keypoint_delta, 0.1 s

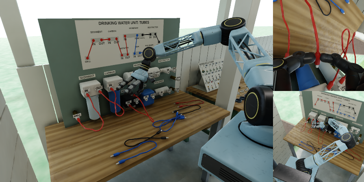R -35 414 894, -41 87 -29, -51 -48 -72, 8, tips 0 -18 157, 30 126 155, 0 13 159, -30 127 155. Base. Camera 636, -1 39 92, 100 3 0

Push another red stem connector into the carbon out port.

R482484513481494510483500528t500515491i500499500m500475484 B500500500
